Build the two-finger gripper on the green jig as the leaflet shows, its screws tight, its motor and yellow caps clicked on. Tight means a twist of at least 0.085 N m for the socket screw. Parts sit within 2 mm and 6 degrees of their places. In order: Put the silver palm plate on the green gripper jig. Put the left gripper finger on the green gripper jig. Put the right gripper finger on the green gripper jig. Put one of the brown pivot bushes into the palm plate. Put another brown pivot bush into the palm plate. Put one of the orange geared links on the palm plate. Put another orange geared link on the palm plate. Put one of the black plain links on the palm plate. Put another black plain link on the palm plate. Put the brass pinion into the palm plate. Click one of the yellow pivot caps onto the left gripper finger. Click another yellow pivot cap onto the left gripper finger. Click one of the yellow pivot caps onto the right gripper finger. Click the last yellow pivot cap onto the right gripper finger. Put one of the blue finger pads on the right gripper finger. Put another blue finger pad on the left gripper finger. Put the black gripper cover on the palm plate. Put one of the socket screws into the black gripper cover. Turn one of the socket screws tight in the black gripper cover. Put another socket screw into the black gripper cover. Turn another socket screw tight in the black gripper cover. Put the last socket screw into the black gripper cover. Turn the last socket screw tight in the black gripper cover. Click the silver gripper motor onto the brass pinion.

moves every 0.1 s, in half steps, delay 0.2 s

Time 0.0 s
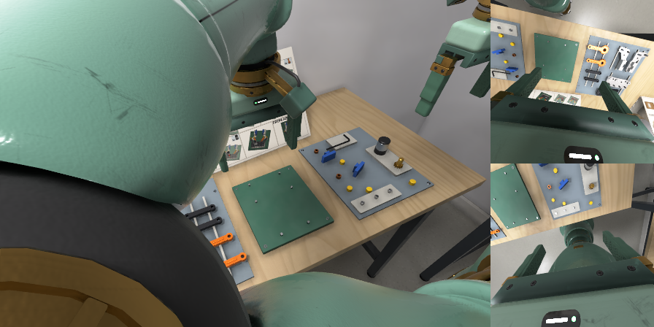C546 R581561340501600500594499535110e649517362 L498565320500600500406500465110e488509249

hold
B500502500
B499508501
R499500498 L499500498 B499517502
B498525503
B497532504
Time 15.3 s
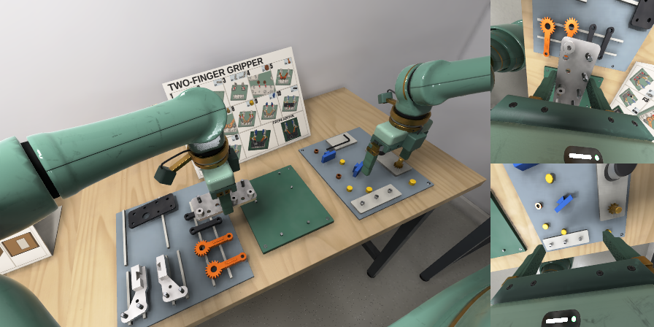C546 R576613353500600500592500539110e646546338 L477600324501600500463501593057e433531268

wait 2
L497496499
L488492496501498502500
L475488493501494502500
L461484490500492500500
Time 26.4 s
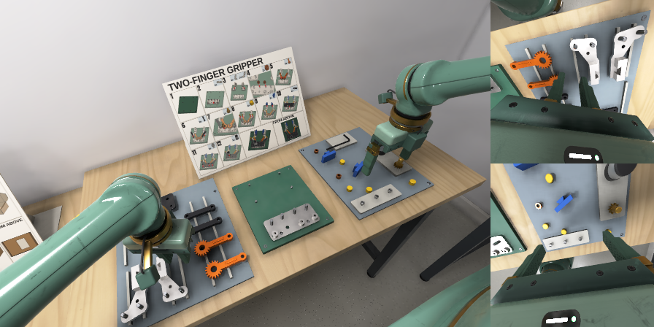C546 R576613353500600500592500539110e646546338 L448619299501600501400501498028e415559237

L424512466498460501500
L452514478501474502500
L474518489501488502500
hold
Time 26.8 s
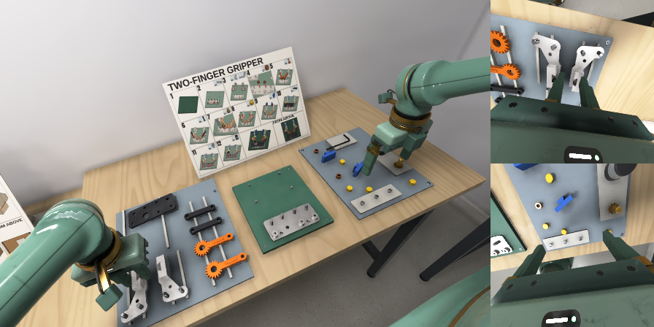C546 R576613353500600500592500539110e646546338 L429622291501600501407501465028e415561221

L499504498498498501500
hold
hold
hold
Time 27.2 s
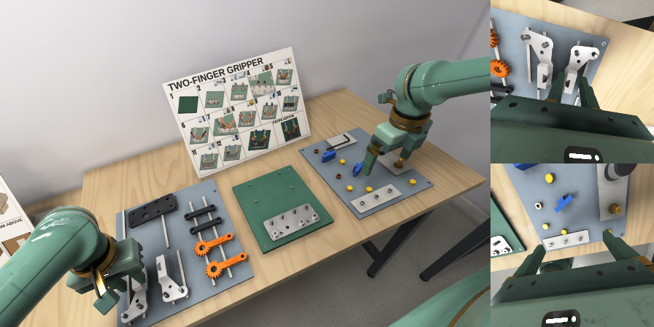C546 R576613353500600500592500539110e646546338 L427624290500600500408501461028e415561219

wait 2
L499512503
L499526503500502500500
L499528503
L500522500
hold
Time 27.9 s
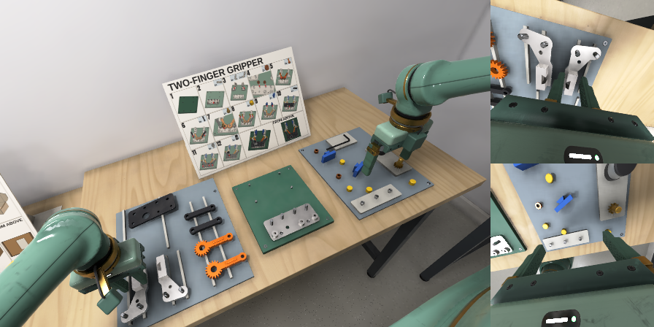C546 R576613353500600500592500539110e646546338 L427627291500600500408500462028e415562220

hold
hold
L500500500500500500472
hold
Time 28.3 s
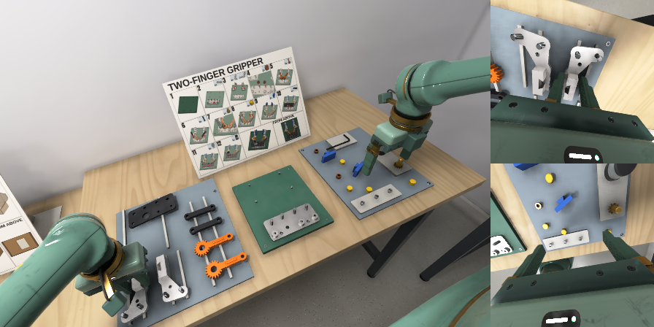C546 R576613353500600500592500539110e646546338 L427630291500600500407500462028e415563220

hold
hold
L502494499
L502486499
L500480500
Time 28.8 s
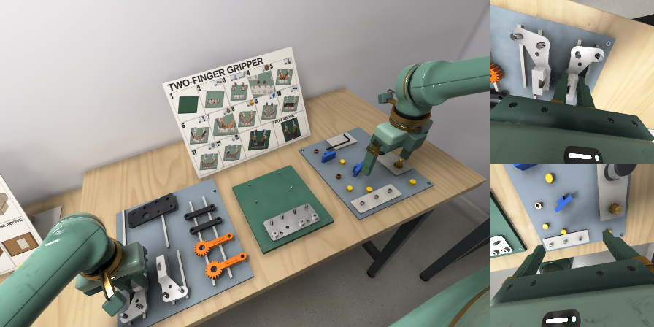C546 R576613353500600500592500539110e646546338 L427630291500600500407500462017e415563220

L499480498
L501484497
hold
L500498500
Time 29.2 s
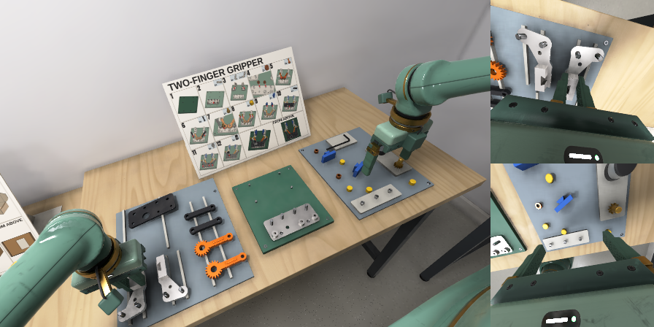C546 R576613353500600500592500539110e646546338 L427627291500600500407500462017e415562220

hold
hold
L502480499
L506464504
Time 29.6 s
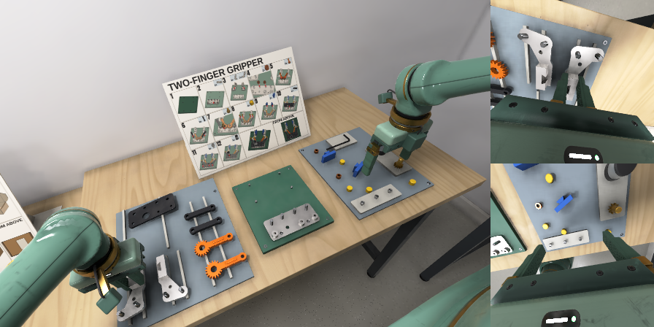C546 R576613353500600500592500539110e646546338 L427626291500600500407500462017e415562220

L526462522
L548472545
L571490568
L585502582
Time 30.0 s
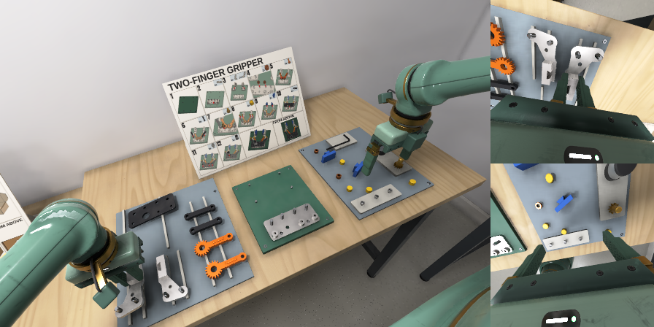C546 R576613353500600500592500539110e646546338 L429621293500600500407501462017e415561222

L594508587e518492614
L594510587503500501500
L594510587
L595510586
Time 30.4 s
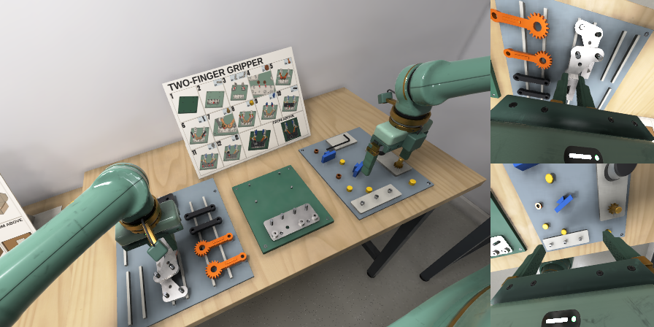C546 R576613353500600500592500539110e646546338 L446620309500600499407500462017e417559243

L594510587
L593510585
L594510587
L594510587
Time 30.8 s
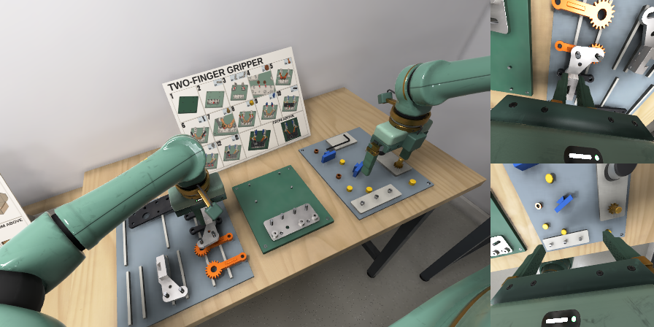C546 R576613353500600500592500539110e646545338 L466623328500600500408500462017e427559268

L583510577
L569508563
L545512542
L522514521
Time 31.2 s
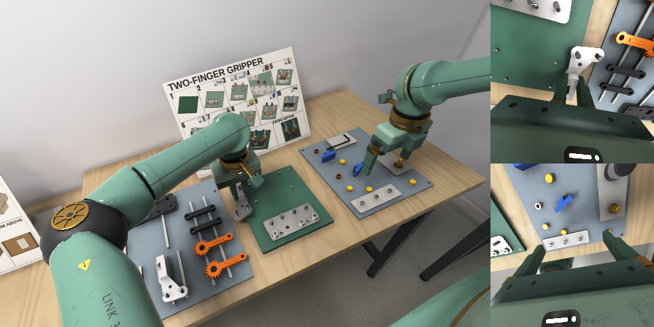C546 R576613353500600500592500539110e646545338 L485625346500600499408500462017e444561287

L506510509
hold
hold
hold
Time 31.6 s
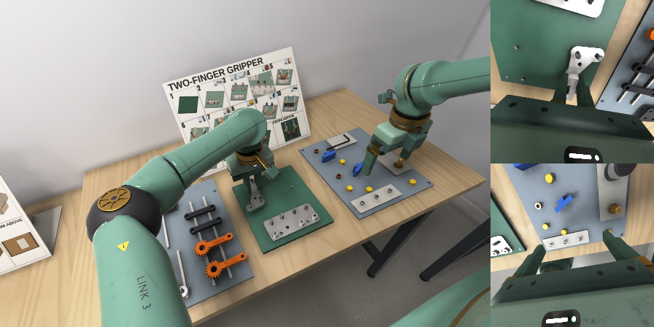C546 R576613353500600500592500539110e646545338 L492628352500600500407500462017e452563292

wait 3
L501506497
L501514497
hold
L499504498
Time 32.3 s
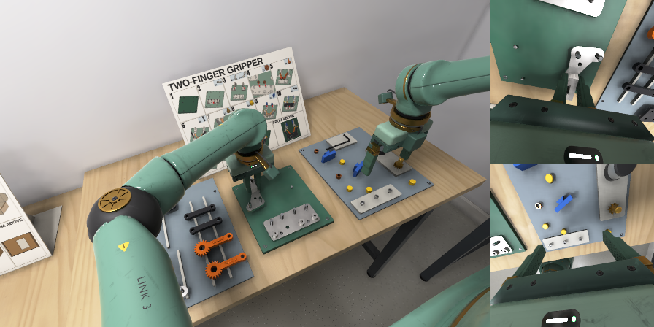C546 R576613353500600500592500539110e646545338 L492629352500600500407500462017e451564292

hold
hold
L499502498
L499508498
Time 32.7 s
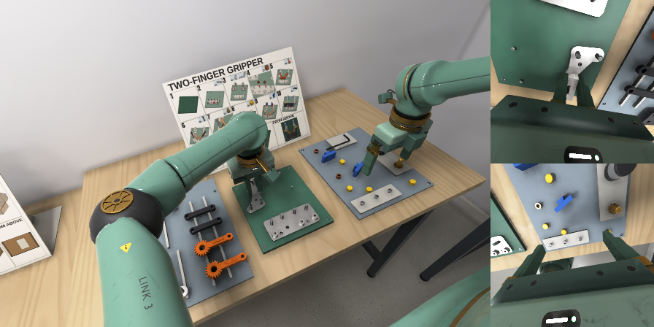C546 R576613353500600500592500539110e646546338 L492630352500600501407500462017e452565292

hold
hold
L499500498
L499500498502500499515
L499500498502500499507
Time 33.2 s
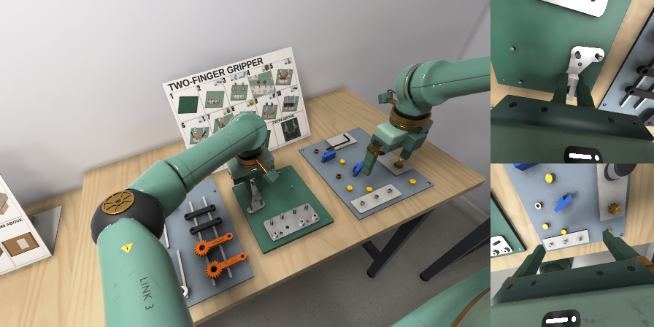C546 R576613353500600500592500539110e646545338 L492631352501600500407501462017e452565292

hold
L502498499
L502494499
L502478499
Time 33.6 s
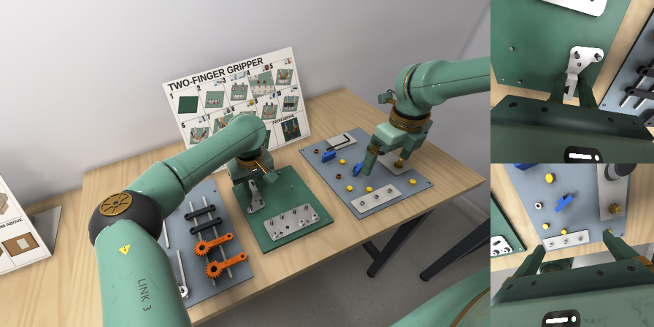C546 R576613353500600500592500539110e646546338 L492631351501600501408501462024e451565292

L500460500
L498440496
L493430488500498500504
L469442465
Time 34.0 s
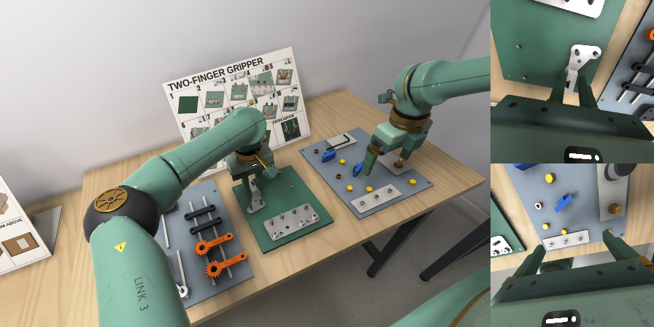C546 R576613353500600500592500539110e646546338 L492625352501600501407501462024e451563292

L446466440498500501500
L426490420
L418504410
L415512407
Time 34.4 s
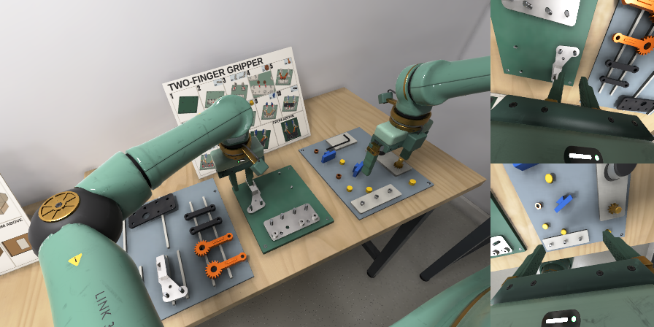C546 R576613353500600500592500539110e646546338 L484615343500600501408501462028e443555286

L414516405
L414518405
L414516405
L414516405
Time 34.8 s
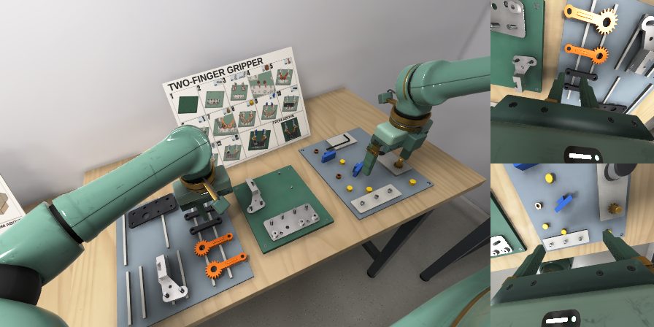C546 R576613353500600500592500539110e646546338 L466617323500600502408501462028e426556266

L414516405
L425516416
L437516430498498501500
L460520456
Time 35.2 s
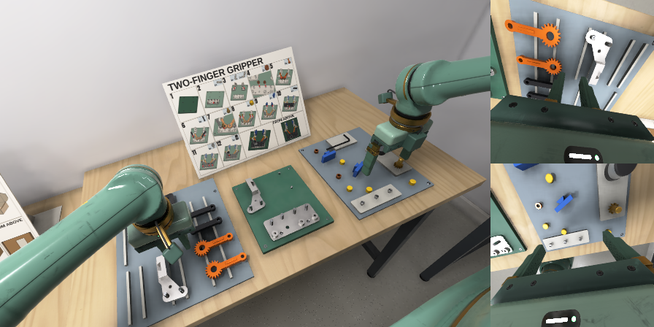C546 R576613353500600500592500539110e646546338 L448621304500600502408501462028e416559242

L479520476
L493512492
hold
hold
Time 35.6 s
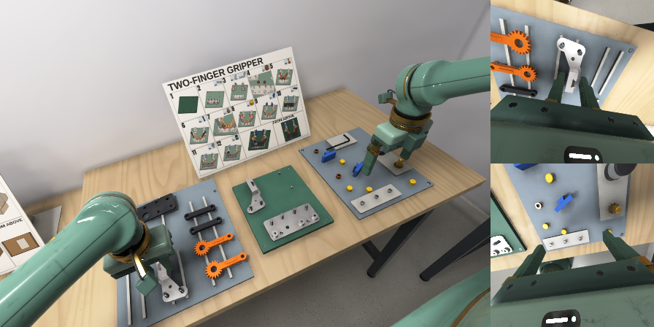C546 R576613353500600500592500539110e646546338 L440624296500600501408501461028e415561229

hold
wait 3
L502512499500502500500
L502524499
L500526500
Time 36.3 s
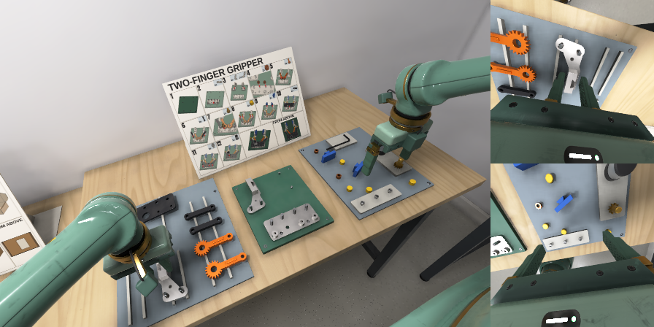C546 R576613353500600500592500539110e646545338 L440625296500600501408500461028e415561228

L500522500
L501512497
hold
hold
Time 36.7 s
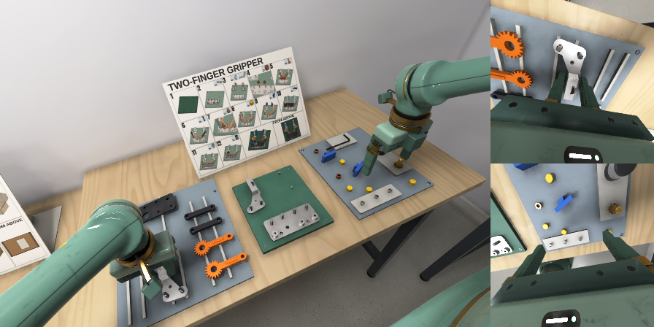C546 R576613353500600500592500539110e646546338 L441630296500600501408500462028e415563229

L500498500500500500472
hold
hold
hold
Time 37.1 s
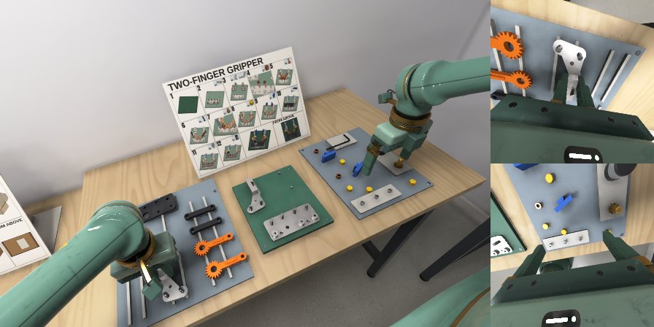C546 R576613353500600500592500539110e646545338 L441630296500600501408500462017e415563229

hold
L500490500
L500482500
L502478499
L501482497
L499488498
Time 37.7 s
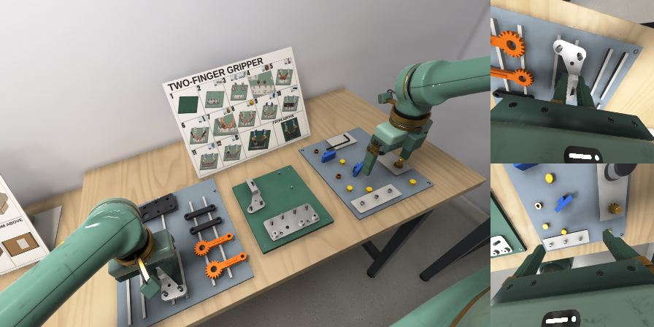C546 R576613353500600500592500539110e646546338 L440628296500600501408501462017e415562229

hold
hold
hold
L509490505
L519484516
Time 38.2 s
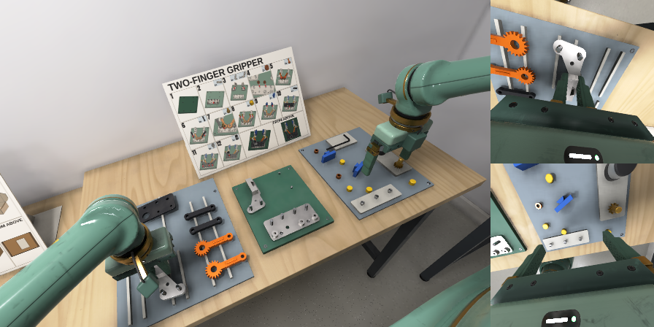C546 R576613353500600500592500539110e646546338 L440626296500600501408500462017e415562229

L543484537
L564490556
L581492571
L590490578
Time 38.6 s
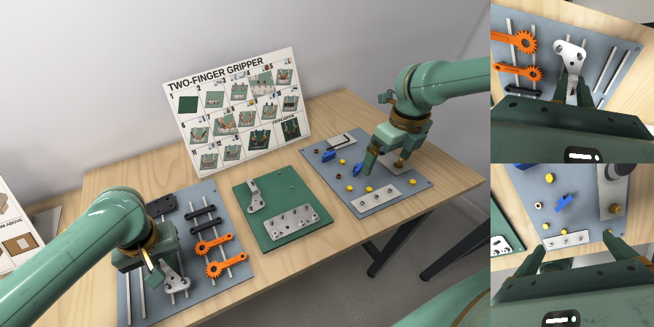C546 R576613353500600500592500539110e646545338 L445624300500600501408500462017e415561234

L595490580
L595490580
L593492581
L593492581
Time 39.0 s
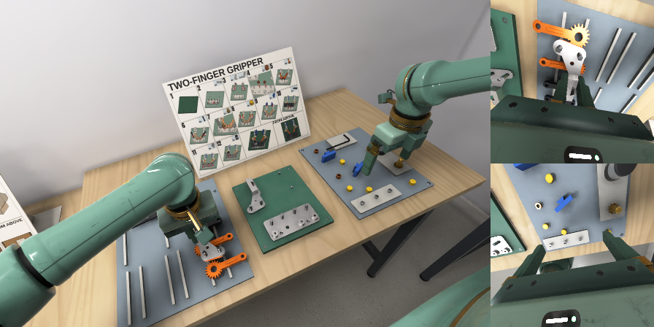C546 R576613353500600500592500539110e646545338 L463622316500600500408500462017e421559258

L593490581
L593490581
L593490581
L594490583
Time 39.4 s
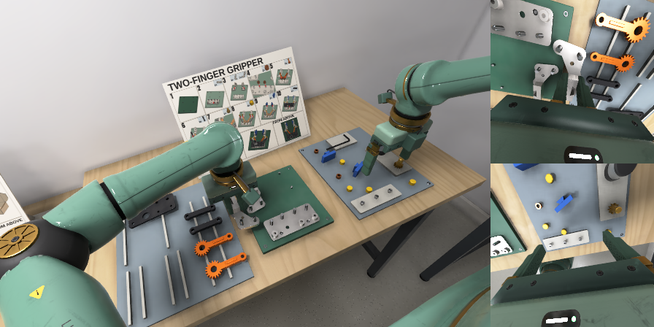C546 R576613353500600500592500539110e646545338 L483621333500600500408500462017e436558279

L593496581
L589504576
L570520562
L548536543
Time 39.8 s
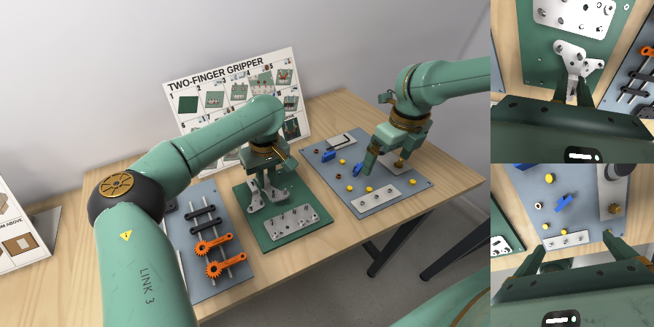C546 R576613353500600500592500539110e646545338 L504620351500600499408500462017e457558295

L522538523
L507530508
L500516500
hold
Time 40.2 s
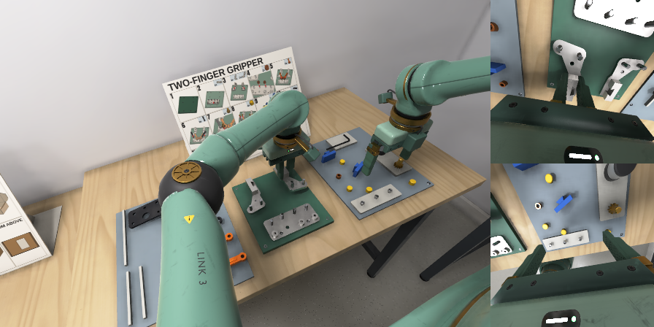C546 R576613353500600500592500539110e646545338 L515626360500600500408500462017e473563301

hold
hold
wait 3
L500506500
L500512500
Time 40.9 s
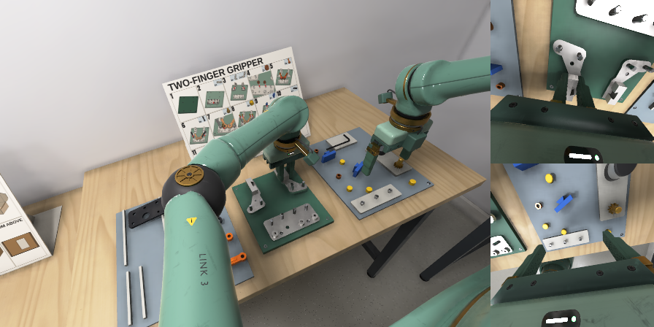C546 R576613353500600500592500539110e646546338 L515628361501600500408501462017e474564301

hold
L499502498501500502500
hold
hold
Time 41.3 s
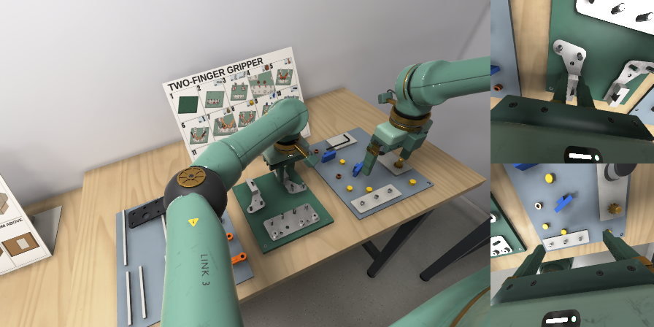C546 R576613353500600500592500539110e646546338 L515630361500600500408501462017e474565301

L500504500
L500508500
L501506497
hold
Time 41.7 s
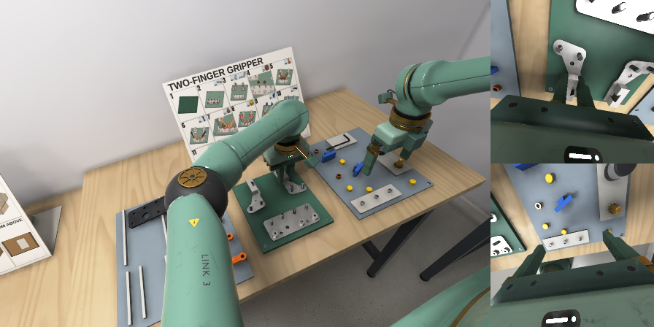C546 R576613353500600500592500539110e646545338 L515631361500600500408500462017e474566301

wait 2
L500500500
L500500500500500500515
L499500498500500500507
hold
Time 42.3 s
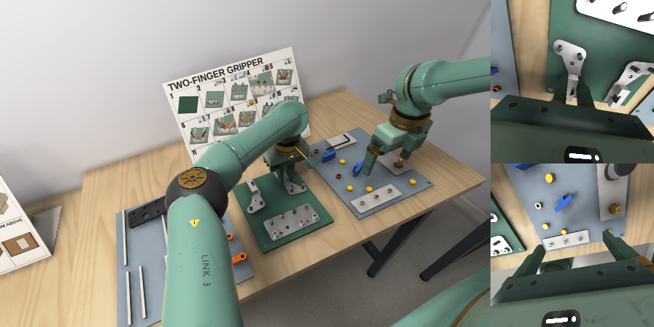C546 R576613353500600500592500539110e646546338 L515631361500600500408500462017e474566301

L500498500
R500498500 L500494500
R497494503 L500480500
R489490511500500500460 L499464498
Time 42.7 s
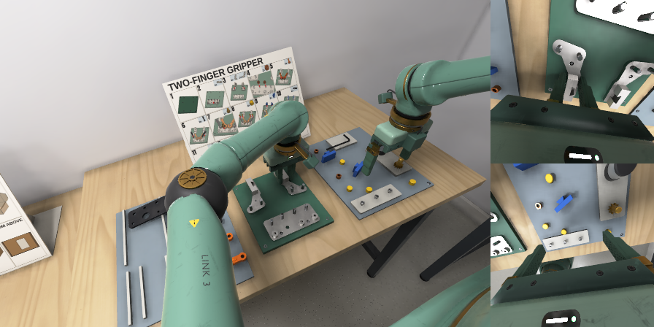C546 R576613353500600500592500539110e646546338 L515631361500600500408500462024e474566301

R474498528500500500460 L498444496500502500500
R460512546500500500460 L495432493500506500500
R444522564502500499460 L478442479500520500500
R436526576502500499460 L459464458498538501500
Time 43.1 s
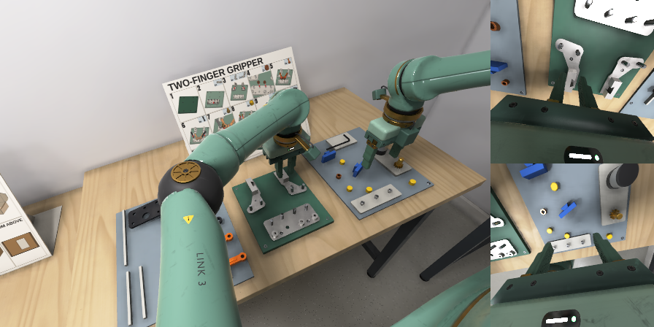C546 R572613357500600500592500539068e643545339 L515622360500600501407501463024e473562301

R429528581500500500486 L436488438498558501500
R427530581 L422508424498574501500
R429530581503500501500 L417520417498578501500
R433530579 L416524415498580501500
